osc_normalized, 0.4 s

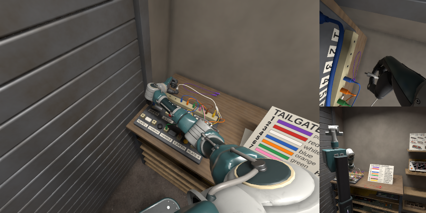R 620 -396 992, -29 -84 -46, 95 -33 0, 0, tips 19 35 106, 19 56 107, 7 45 63, -10 42 56, -22 42 51. Base. Head -25 52. Camera 123 -36 1594, 56 -26 -79, -42 -91 0

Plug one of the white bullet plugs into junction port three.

[-0.002, 0.000, -0.198, -0.131, -0.073, -0.003, 1.00, 0.000, 0.000, 0.000, 0.000, 0.000, 0.000, 0.000, 0.000, 0.000, 0.000, 0.000, 0.000, 0.000, 0.000, 0.000, 0.000, 0.000, 0.000, 0.000, 0.000]
